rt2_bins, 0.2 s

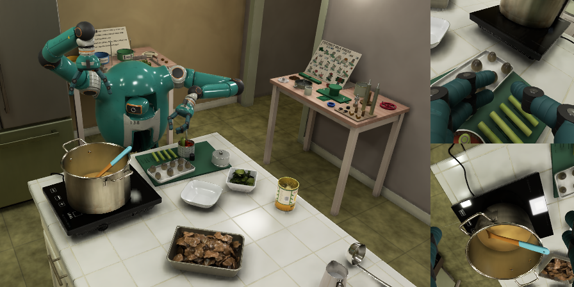R 442 -309 422, 11 -3 -99, 18 98 -1, 126, tips 0 -75 146, 12 74 147, -12 74 147. L 417 67 168, 57 -69 -45, -71 -69 15, 17, tips 0 17 145, 12 -16 146, -12 -16 147. Base. Camera 2062 -615 1115, -76 42 -50, 45 89 6

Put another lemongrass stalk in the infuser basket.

0 128 128 128 128 128 128 0 128 128 128 128 128 128 128 128 128 129 118 126 143 147 144 222 128 128 128 128 128 128 128 128 128 128 128 128
